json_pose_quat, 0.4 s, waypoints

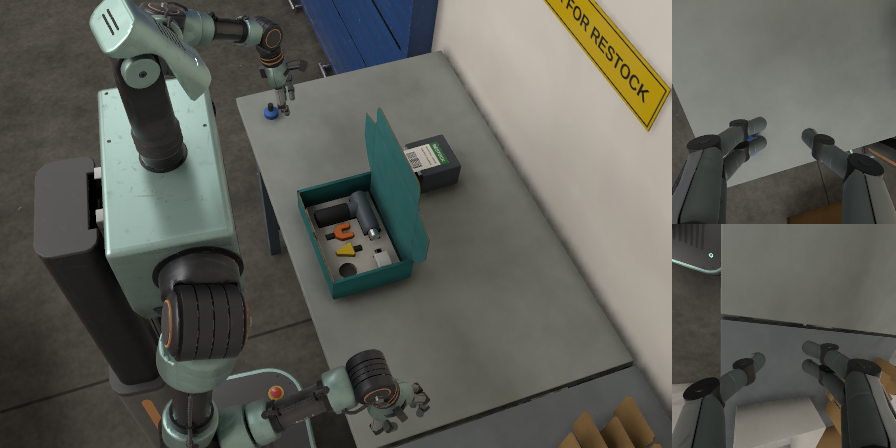R 380 -266 156, 32 -2 -95, 89 34 30, 40, tips 0 -29 145, 12 28 147, -12 28 147. L 320 657 112, 17 -8 -98, -24 -97 4, 38, tips 0 28 145, 12 -27 146, -12 -27 146. Base. Camera 146 -692 1475, 13 56 -82, 97 -22 0
{"right": {"position": [0.380, -0.266, 0.156], "rotation": [0.141, 0.569, 0.806, 0.084], "gripper": 0.040, "thumb": [0.000, -0.029, 0.145], "index": [0.012, 0.028, 0.147], "middle": [-0.012, 0.028, 0.147]}, "left": {"position": [0.320, 0.657, 0.112], "rotation": [0.029, 0.988, -0.120, 0.088], "gripper": 0.038, "thumb": [0.000, 0.028, 0.145], "index": [0.012, -0.027, 0.146], "middle": [-0.012, -0.027, 0.146]}, "base": [0.000, 0.000, 0.000]}

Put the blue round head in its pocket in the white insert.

{"right": {"gripper": 0.039, "thumb": [0.000, -0.028, 0.145], "middle": [-0.012, 0.027, 0.147]}, "left": {"position": [0.281, 0.733, 0.098], "rotation": [-0.004, 0.987, 0.045, 0.156], "thumb": [0.000, 0.028, 0.146], "index": [0.012, -0.027, 0.147]}}
